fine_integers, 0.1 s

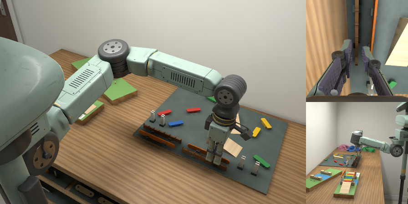R 553 -403 57, 0 0 -100, 99 -11 0, 19. Base. Camera -66 -453 693, 74 32 -60, 41 -91 2
55308,-40275,5659,23402,20921,47,1851,0,0,0

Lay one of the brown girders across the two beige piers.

55363,-39561,5408,23396,20915,40,1853,-10,-4,0
